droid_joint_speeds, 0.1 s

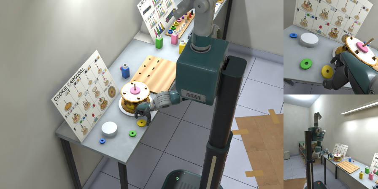R joints -22 13 -32 113 -28 -58 64, 329 -33 31, 6 19 -98, 95 -30 0, 43, tips 15 7 124, 15 86 126, 7 44 74, -10 40 66, -21 39 60. Torso joints 869. Base. Camera -202 1114 1530, 29 -63 -72, -92 -40 -2

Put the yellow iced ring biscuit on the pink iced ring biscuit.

[0.03, -0.02, 0.02, -0.18, -0.03, 0.14, 0.06, 0.56, 0.000, 0.000, 0.000, 0.000, 0.000, 0.000, 0.000, 0.000, 0.000, 0.000, 0.000, 0.000, 0.000, 0.000, 0.000, 0.000, 0.000, 0.000, 0.00]
